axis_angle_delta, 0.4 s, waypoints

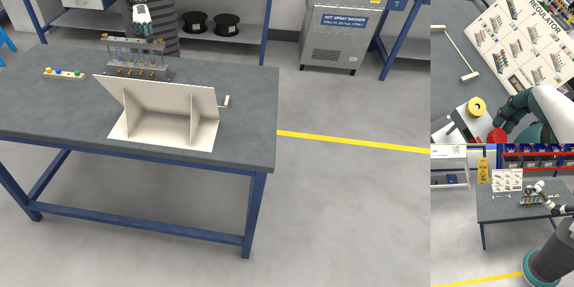R 628 -217 1048, 3 1 -100, 97 -25 3, 25, tips 14 27 124, 24 67 125, 6 67 125, -10 42 58, -22 41 54. Base. Camera 1889 -591 1663, -61 35 -71, 49 87 1

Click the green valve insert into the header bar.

position: -0.2 -0.7 2.3; rotation: 0.12 -0.12 0.99 0.5; gripper: 2.6; thumb: 0.1 -0.1 0.1; index: 0.0 0.1 0.0; middle: 0.1 0.1 0.1; ring: 0.0 -0.2 0.7; little: 0.0 -0.2 0.5
base: 0.0 0.0 0.0
